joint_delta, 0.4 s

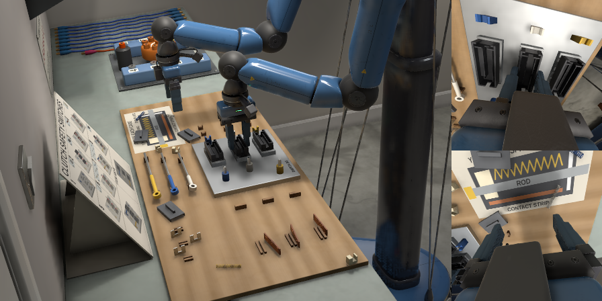R joints 3 16 93 0 -109 -3, 528 -239 94, 0 0 -100, 0 -100 0, 94. L joints -30 3 104 0 -107 -60, 404 31 62, 1 0 -100, -100 0 -1, 33. Torso joints 782. Base. Camera 754 1454 890, -19 -84 -50, -96 26 -8

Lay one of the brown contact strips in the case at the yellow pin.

R500500501500500500500 L500499502499500500515 B500500500
